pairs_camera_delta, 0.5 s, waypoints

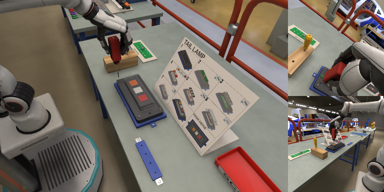R -130 -211 839, -2 69 73, 90 -30 30, 36, tips 22 36 176, 30 93 179, 6 94 178, -18 86 173, -39 89 155. Base. Camera 1533, 0 -70 -72

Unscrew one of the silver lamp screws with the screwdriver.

position x=+1 y=+14 z=+10 grip=-15 thumb thumb_x=+4 thumb_y=+37 thumb_z=-12 index index_x=-1 index_y=-24 index_z=-8 middle middle_x=+0 middle_y=-13 middle_z=-5 ring ring_x=+0 ring_y=+0 ring_z=+0 | base forward=+0 left=+0 turn_left=+0.0
